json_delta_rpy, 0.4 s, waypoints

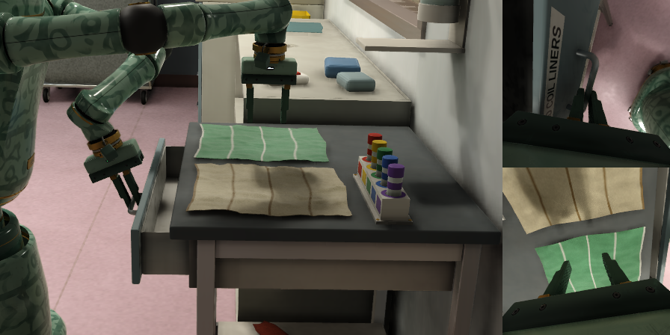R 680 -88 871, 0 1 -100, -100 -1 0, 58. L 405 -118 690, 40 -1 -92, -92 -1 -40, 10. Base. Camera 592 -1578 1258, 4 95 -32, 100 -3 3

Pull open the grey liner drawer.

{"right": {"position": {"x": -0.5, "y": -0.3, "z": 0.4}, "rotation": {"roll": 0.0, "pitch": -0.1, "yaw": 0.0}}, "left": {"position": {"x": -91.5, "y": 0.3, "z": -1.5}, "rotation": {"roll": 1.1, "pitch": 16.6, "yaw": -0.2}, "grip": 0.00}, "base": {"forward": -0.2, "left": 0.1, "turn_left": 0.0}}
